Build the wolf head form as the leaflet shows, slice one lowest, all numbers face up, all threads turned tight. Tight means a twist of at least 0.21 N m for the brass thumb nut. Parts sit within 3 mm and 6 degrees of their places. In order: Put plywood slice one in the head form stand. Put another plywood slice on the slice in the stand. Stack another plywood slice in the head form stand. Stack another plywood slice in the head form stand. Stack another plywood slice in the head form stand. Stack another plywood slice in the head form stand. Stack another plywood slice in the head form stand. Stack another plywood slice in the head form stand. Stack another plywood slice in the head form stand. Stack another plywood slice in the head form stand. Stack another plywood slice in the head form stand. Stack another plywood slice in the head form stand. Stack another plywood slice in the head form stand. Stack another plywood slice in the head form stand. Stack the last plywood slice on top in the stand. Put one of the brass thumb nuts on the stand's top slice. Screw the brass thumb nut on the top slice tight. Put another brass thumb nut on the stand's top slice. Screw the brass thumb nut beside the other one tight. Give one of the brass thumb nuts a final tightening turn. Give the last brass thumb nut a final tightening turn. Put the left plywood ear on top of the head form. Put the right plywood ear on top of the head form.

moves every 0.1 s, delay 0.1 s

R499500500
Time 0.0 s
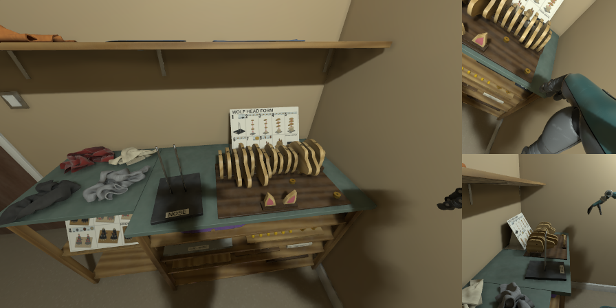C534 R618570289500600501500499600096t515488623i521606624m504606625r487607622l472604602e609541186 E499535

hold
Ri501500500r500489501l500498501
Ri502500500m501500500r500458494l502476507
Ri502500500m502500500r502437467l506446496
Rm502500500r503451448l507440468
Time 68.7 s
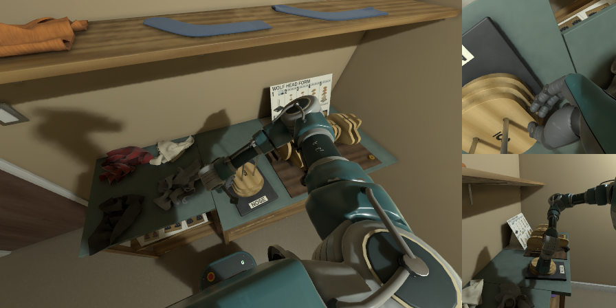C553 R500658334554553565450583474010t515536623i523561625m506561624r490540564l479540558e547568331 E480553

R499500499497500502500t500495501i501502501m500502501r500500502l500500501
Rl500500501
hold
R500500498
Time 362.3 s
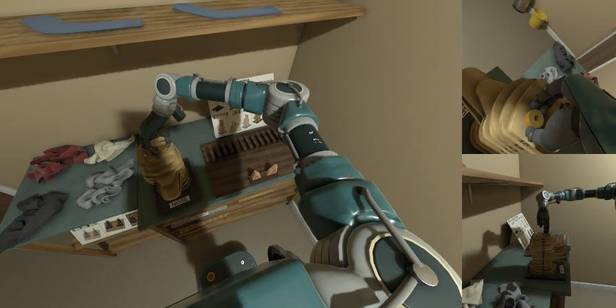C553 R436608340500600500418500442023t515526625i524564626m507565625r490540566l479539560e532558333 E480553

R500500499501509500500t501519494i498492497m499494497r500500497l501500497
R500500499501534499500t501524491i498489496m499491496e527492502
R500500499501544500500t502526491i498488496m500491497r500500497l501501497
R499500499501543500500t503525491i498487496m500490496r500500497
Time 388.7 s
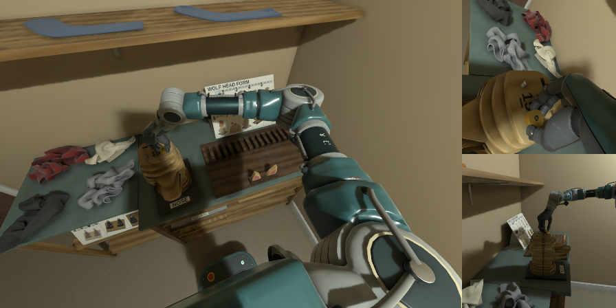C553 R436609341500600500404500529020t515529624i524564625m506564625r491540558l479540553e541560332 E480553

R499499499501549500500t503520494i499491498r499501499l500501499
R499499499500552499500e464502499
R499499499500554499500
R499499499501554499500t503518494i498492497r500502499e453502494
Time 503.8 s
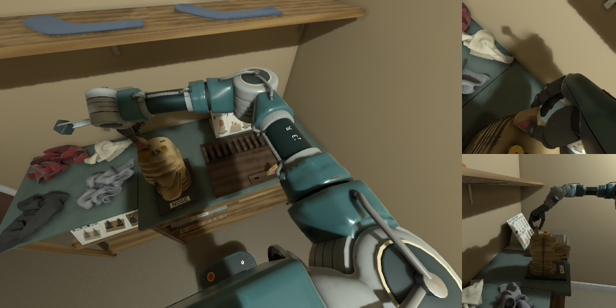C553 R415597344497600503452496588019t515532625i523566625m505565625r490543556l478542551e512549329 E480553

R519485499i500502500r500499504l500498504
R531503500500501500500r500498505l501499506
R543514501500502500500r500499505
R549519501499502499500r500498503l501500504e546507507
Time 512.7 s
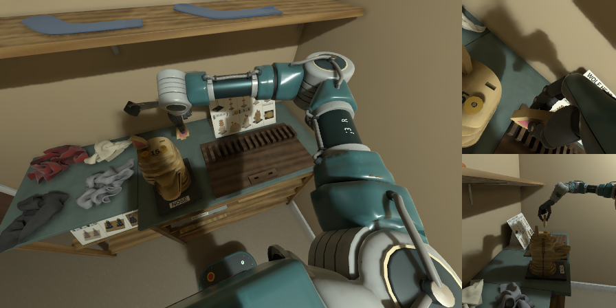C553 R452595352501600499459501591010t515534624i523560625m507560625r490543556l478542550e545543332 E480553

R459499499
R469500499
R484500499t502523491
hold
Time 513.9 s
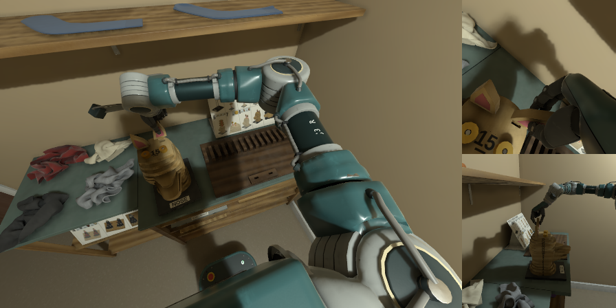C553 R433596353500600501457499590010t515534624i523560625m507559625r490543556l478542550e527545332 E480553

R499506498
R499506498e500501500
R500506498
R500505499
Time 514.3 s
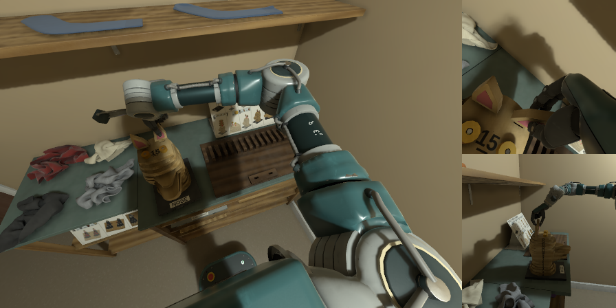C553 R432599353499600503456497590010t515534624i523560625m507559625r490543556l478542550e528546332 E480553

R500505499
R499505499
R499505498
R499504498
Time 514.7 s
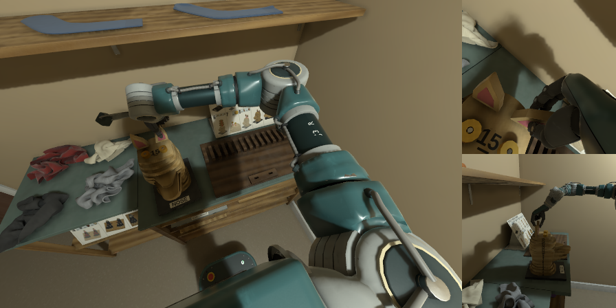C553 R433601353499600503456497590010t515534624i523560625m507559625r490543556l478542550e527547332 E480553

hold
hold
R499500498500499500500t502517494i499491497m499491496
Rt501506498i500497499m500497499
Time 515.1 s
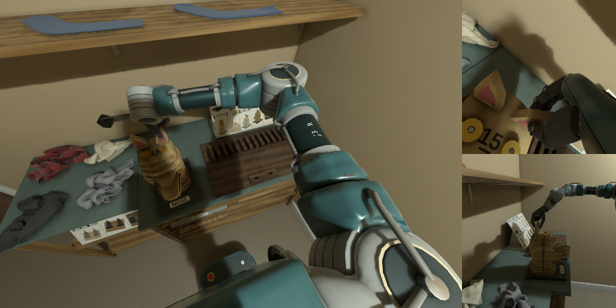C553 R432602353499600503456497590010t515534624i523560625m507559625r490543556l478542550e527548332 E480553

Rt500499500i500501500m500501500
R499499498500501500500t500499500i500501500m500501500
R500491498t500499500i500502500m500502500
R500480498t500498500i500502500m500502500
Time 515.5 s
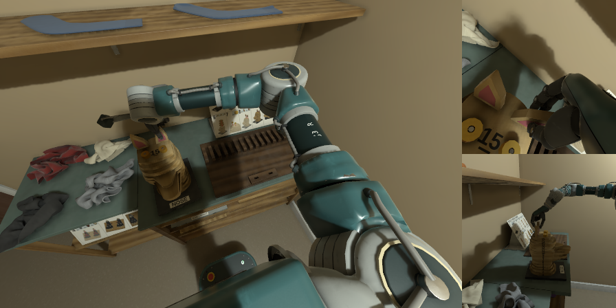C553 R432602353498600503456497590014t515532624i524562625m507561626r490543556l478542550e527548332 E480553

R501471498t500495500i500505500m500506500r500499501l500499501
R503469497t500497500i500503500m500503500r500499502e504483499
R512476494t500493500i500507500m500507500r500498506l501498505e513486500
R522486490t500489500i500511500m500510500r500500505l501499504e521490500
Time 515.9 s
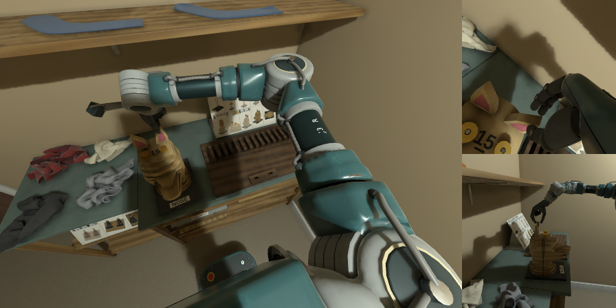C553 R433592352498600503456497590022t515528624i524566625m507566626r490542557l478541551e529542332 E480553

R534494486t500487500i500512500m499513500r500499503l501499506
R542497484r500500502
R546497483r500500502l500499503
R546498482r500500502l500500502
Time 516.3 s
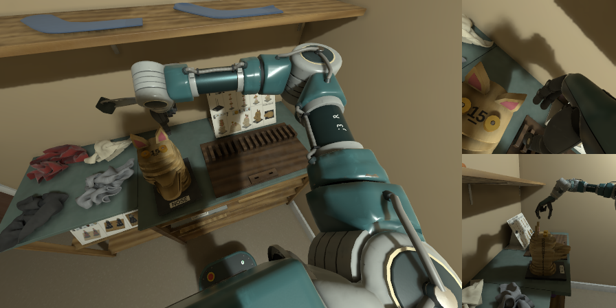C553 R447588347498600503456496590047t515516624i524578625m506578626r490541562l479539558e542539332 E480553

R543498482r500500502
R540499483e541500491
R532499486r500499501e533499491
R524499490r500499501e525500492
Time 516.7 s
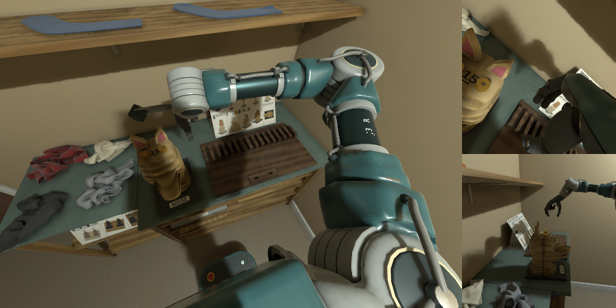C553 R465587340498600503456496590050t515514624i524579625m506580626r490541565l478539559e560540329 E480553

R512500494e514501495
Rr500500501
hold
R499499499
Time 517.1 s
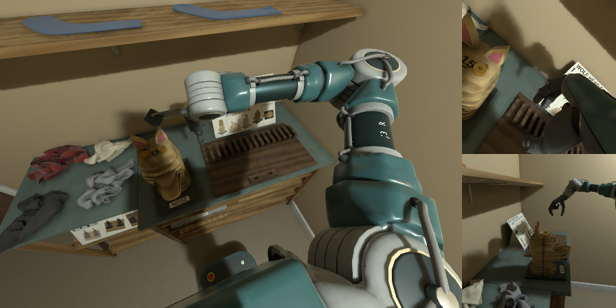C553 R472587338498600503456497590050t515514624i524579625m506580626r490540565l478539560e566540327 E480553

hold
hold
hold
hold
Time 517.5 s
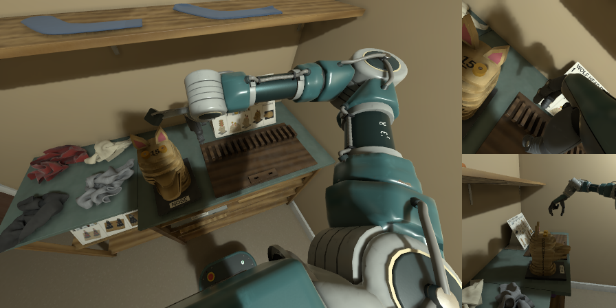C553 R472587338498600503456497590050t515514624i524579625m506580626r490541566l478539560e566540327 E480553

hold
hold
hold
hold
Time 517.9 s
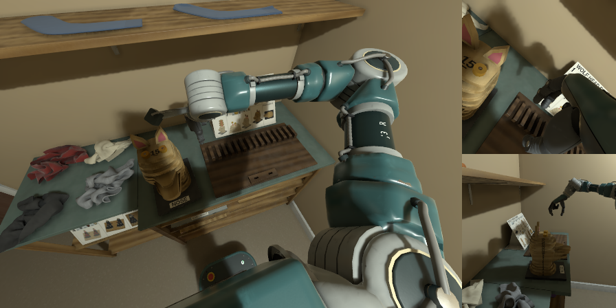C553 R472587338498600503456497590050t515514624i524579625m506580626r490541566l478539560e566540327 E480553

hold
hold
hold
hold
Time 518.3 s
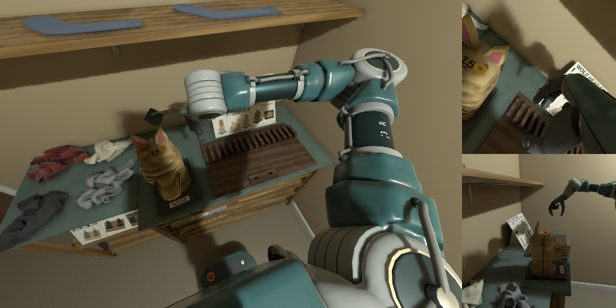C553 R472587338498600503456497590050t515514624i524579625m506580626r490541566l478539560e566540327 E480553

done
